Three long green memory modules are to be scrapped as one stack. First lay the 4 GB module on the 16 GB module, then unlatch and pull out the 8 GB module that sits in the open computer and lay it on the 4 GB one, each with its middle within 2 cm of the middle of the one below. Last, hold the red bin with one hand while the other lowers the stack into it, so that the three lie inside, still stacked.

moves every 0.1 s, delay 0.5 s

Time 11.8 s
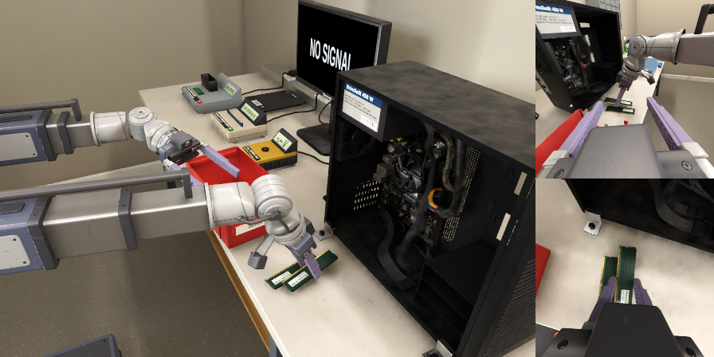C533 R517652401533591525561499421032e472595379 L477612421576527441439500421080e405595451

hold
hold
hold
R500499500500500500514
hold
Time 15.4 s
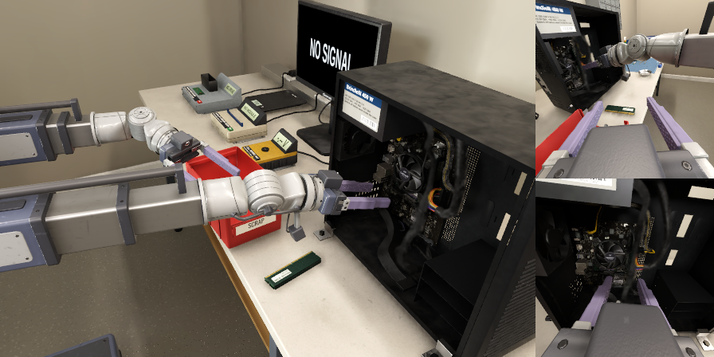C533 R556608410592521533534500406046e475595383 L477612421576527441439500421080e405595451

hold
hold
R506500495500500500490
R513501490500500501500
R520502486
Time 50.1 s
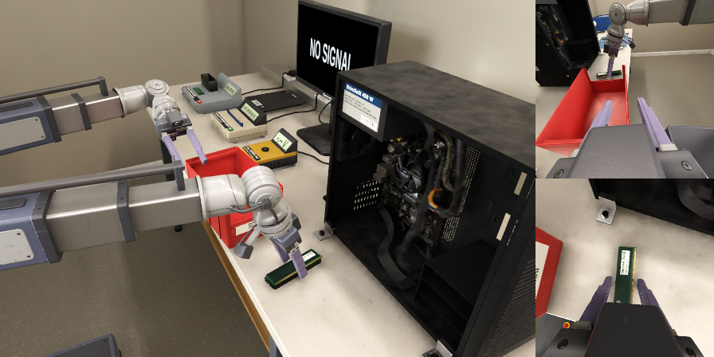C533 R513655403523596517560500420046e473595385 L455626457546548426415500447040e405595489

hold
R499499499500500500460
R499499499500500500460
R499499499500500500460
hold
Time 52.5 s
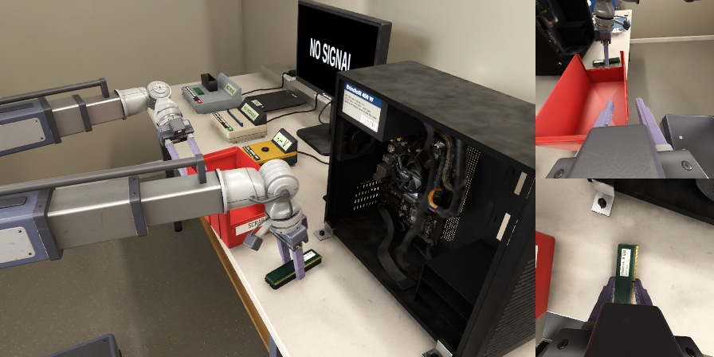C533 R513657403515598511561500420032e479595389 L455630457544554429415500447040e407595487

hold
hold
hold
R498498503503497497500 L499500499
R496496507505494494500 L499501500501500500460
R494492510508491492500 L499501500
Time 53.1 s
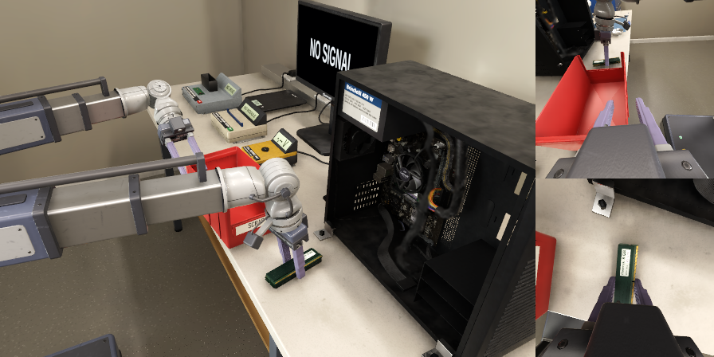C533 R513656403515598511561500420032e479594389 L455628457544555429415499447040e407594487

R493489512511489491500 L500501500502500500500
R492487513512488490500 L500501500
R491485513512488491500
R491483514513487492500
R491482513513487492500
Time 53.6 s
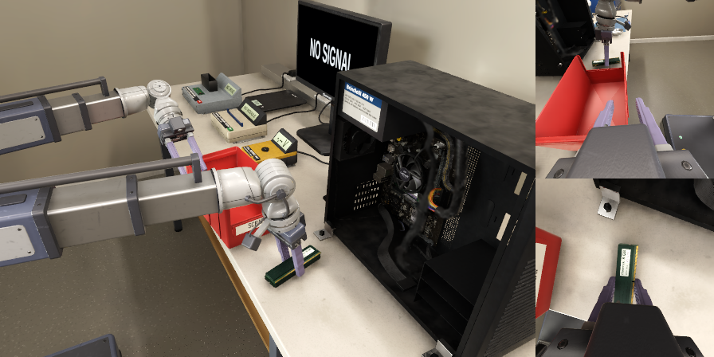C533 R512655405519597517565500424032e475594387 L455629457544555429415500447040e406594487

R491481513513488493500
R490479514514488495500
R490478513515488496500
R490477513515488496500
R489476513514487497500
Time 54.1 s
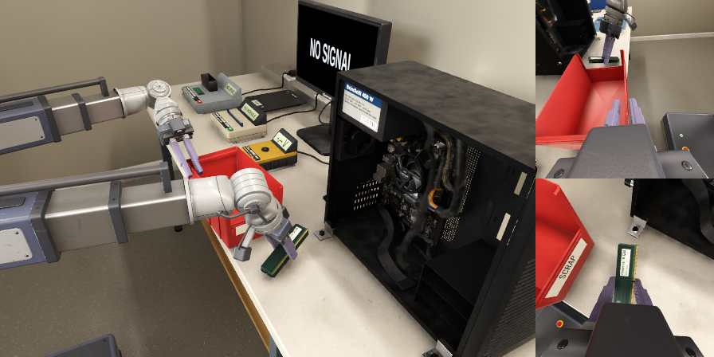C533 R508648412528586543581504441032e465594378 L455630457544556430415501447008e406594487

R488474513515487498500
R488473514515487499500
R486473517514487499500
R481476527512487499500
R475480537510487499500
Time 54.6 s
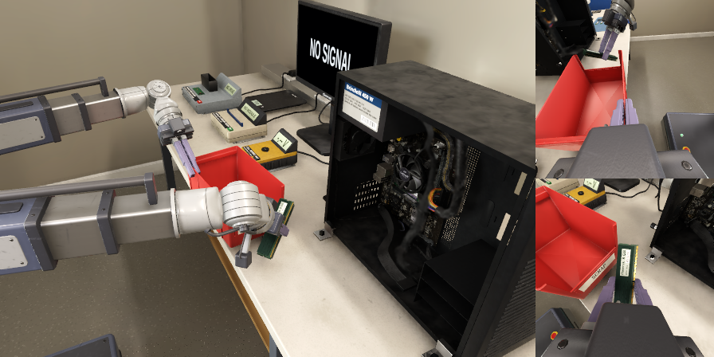C533 R502638419523569569592508462032e464594371 L455630457544556430415501447003e406594487

R473489544505488498500
R474500545499488497500
R480514536492489497500
R487524523486490497500
R492528514484490496500
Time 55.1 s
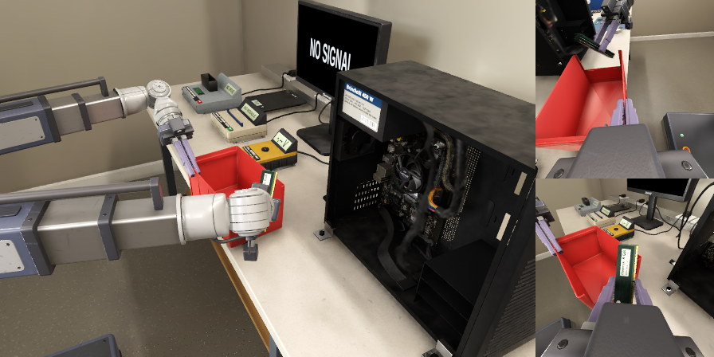C533 R494625430505549587598512487032e466594373 L455630457544556430415501447003e406594487

R494529511483491495500
R495527510483491495500
R495526509483491495500
R497523506483492495500
R497521504484494495500
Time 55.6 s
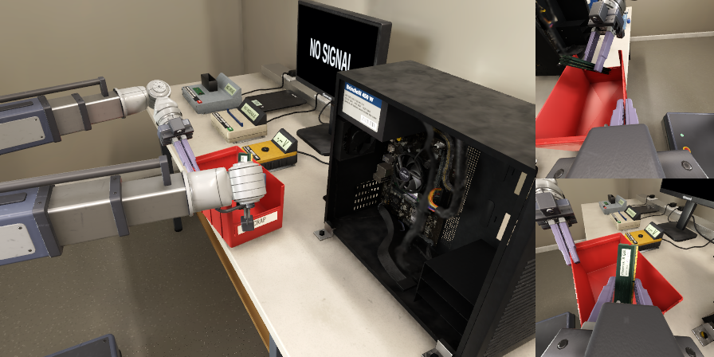C533 R484633449489561579599507508032e467594391 L455630457544556430415501447003e406594487

R499518501485495495500
R500516499485496495500
R500514497485496495500
R500512497485497495500
R500510497486497494500
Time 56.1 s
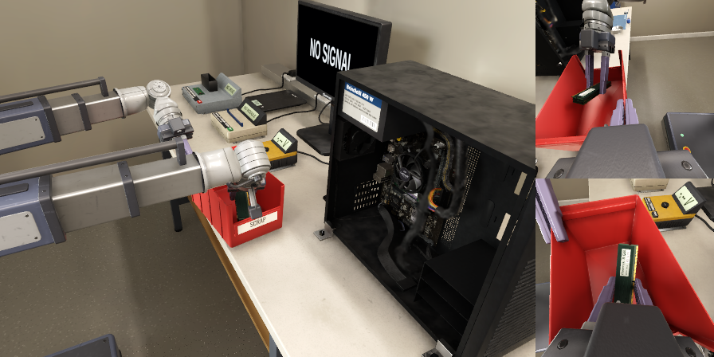C533 R482645453485580558598503521032e468594407 L455630457544556430415501447003e406594487

R500508497486497494500
R500505497489497496500
R501503498492498498500
R500500499496499499500
hold
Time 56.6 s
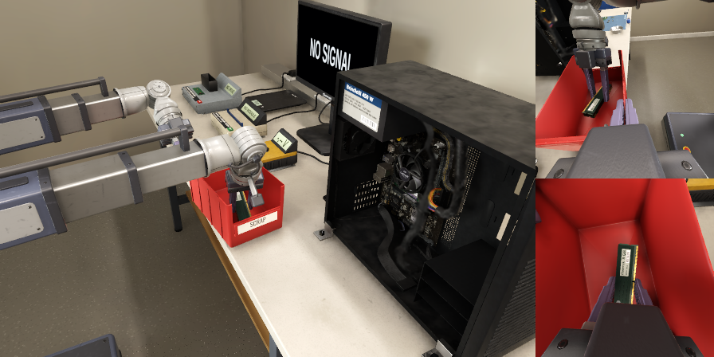C533 R482653452490594533596501527032e466594420 L455630457544556430415501447003e406594487

hold
R500499499499500500516
hold
hold
hold
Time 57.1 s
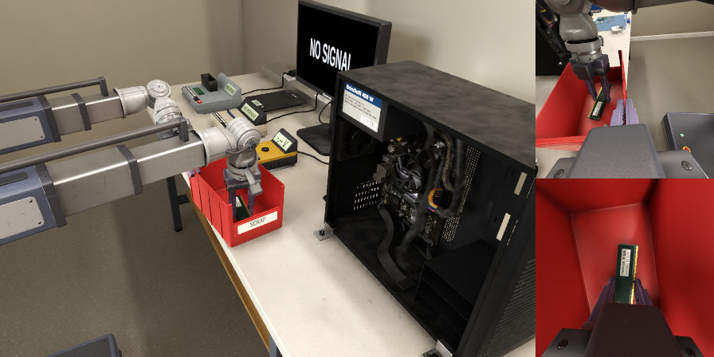C533 R482656451494598518595500531032e465594426 L455630457544556430415501447003e406594487

hold
hold
hold
hold
L499500499500500501527
hold
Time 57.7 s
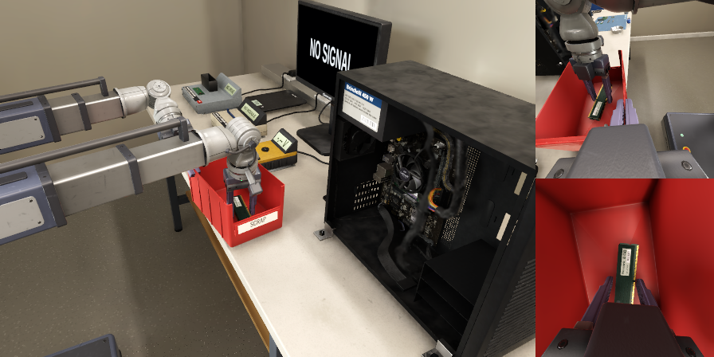C533 R482656451494598518595500531048e465594426 L455630457544556430415501447003e406594487

hold
hold
hold
L500499500
hold
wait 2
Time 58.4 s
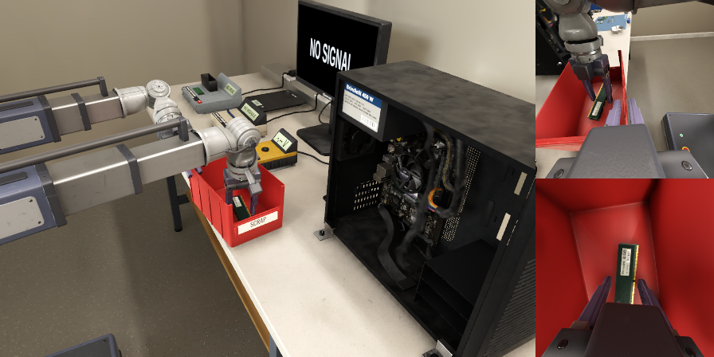C533 R482656451494598517595500531048e465594426 L455630457544556430415501447028e406594486

hold
R500498500 L500497500
R500493500e499494500 L500493500e500494500
R500486500e499487500 L500486500e500487500
R499479500e499481500 L499479500e500481500
R499474500e499478499 L499474499e500478501
R500470500e500477497 L500470499e499477502
R500470499e500477497 L500470500e500477502
R500470499e499477498 L500471500501500501500e500477502
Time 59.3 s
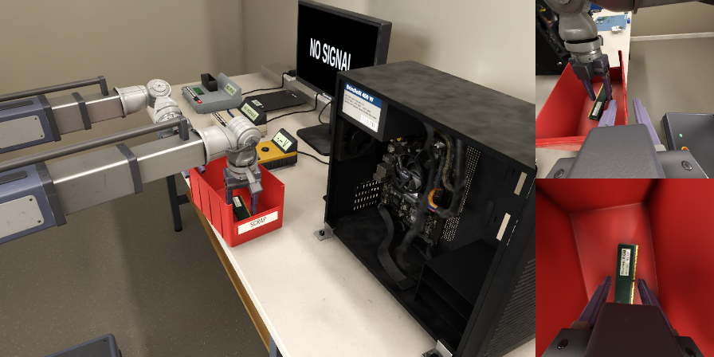C533 R482653451494598517595500531048e465592426 L455627457544556430415500447030e407592487

R499471500499500499500e499478499 L500474499e500478500
R500470500e499477499 L500474499e500477500
R500470500e500477499 L500473500e500477500
R500470500e500477499 L499473500e499477501
R499470500e500477499 L499473500e499477500
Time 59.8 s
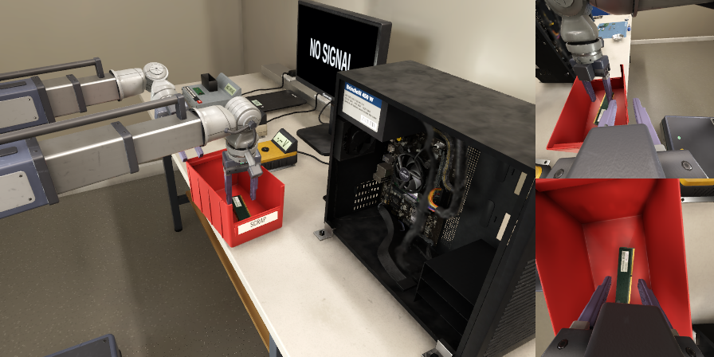C533 R482642451494598518595500531048e465579425 L455615457545555429415500447030e406579487

R499471500e500477500 L500474499e500477500
R500471500e500477500 L500474499e500477500
R500475499e500478501 L500478499e500478499
R500481499e500481501 L500483500e501481499
R499489500e500490501 L500490500e500490499
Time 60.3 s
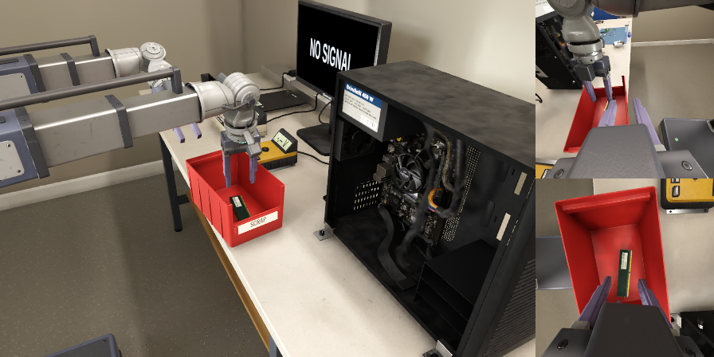C533 R482630451494598518595500531048e465567425 L455603457544555429415500447030e406567487

R500497500
hold
hold
hold
hold
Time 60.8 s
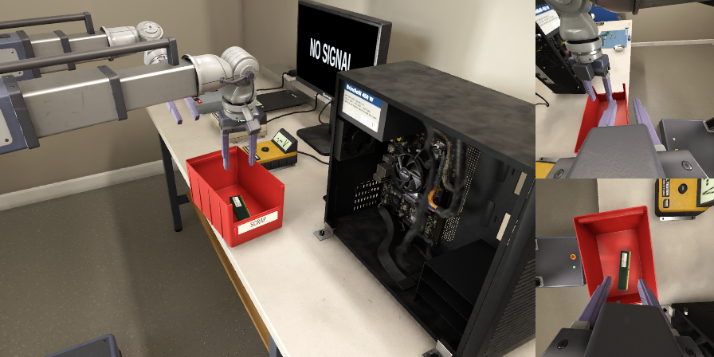C533 R482618451495598517595500531048e465557426 L455592457544556430415500447030e407557487

hold
hold
hold
hold
hold
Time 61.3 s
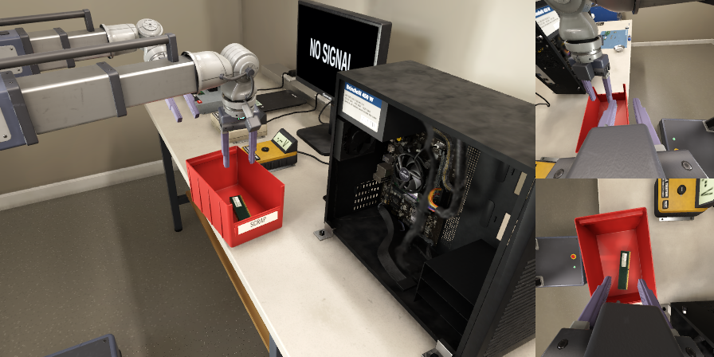C533 R482618451495598517595500531048e465557426 L455592457544556430415500447030e407557487

hold
hold
hold
hold
hold
